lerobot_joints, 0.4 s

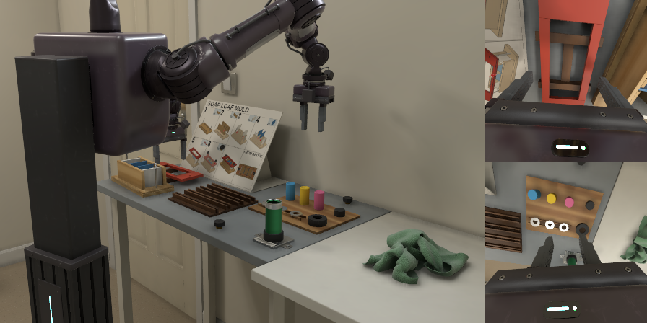R joints 133 39 -140 86 -72 33 128, 542 -318 271, 0 0 -100, 0 -100 0, 43. L joints 91 22 -125 42 -65 25 12, 637 303 68, 0 0 -100, -97 24 0, 110. Torso joints 815. Base. Camera -869 -960 570, 82 51 -25, 53 -85 0
{"right_j1.pos": 132.9, "right_j2.pos": 38.8, "right_j3.pos": -140.5, "right_j4.pos": 86.4, "right_j5.pos": -71.8, "right_j6.pos": 33.2, "right_j7.pos": 128.3, "right_grip.pos": 39, "left_j1.pos": 90.7, "left_j2.pos": 22.1, "left_j3.pos": -125.4, "left_j4.pos": 42.3, "left_j5.pos": -65.1, "left_j6.pos": 25.4, "left_j7.pos": 11.9, "left_grip.pos": 100, "t1.pos": 814.6, "forward.pos": 0.0, "left.pos": 0.0, "turn_left.pos": 0.0}

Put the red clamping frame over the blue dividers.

{"right_j1.pos": 132.9, "right_j2.pos": 38.7, "right_j3.pos": -140.5, "right_j4.pos": 86.3, "right_j5.pos": -71.8, "right_j6.pos": 33.2, "right_j7.pos": 128.3, "right_grip.pos": 39, "left_j1.pos": 86.8, "left_j2.pos": 20.8, "left_j3.pos": -125.6, "left_j4.pos": 38.7, "left_j5.pos": -62.1, "left_j6.pos": 25.7, "left_j7.pos": 11.5, "left_grip.pos": 100, "t1.pos": 814.6, "forward.pos": 0.0, "left.pos": -0.1, "turn_left.pos": 0.0}
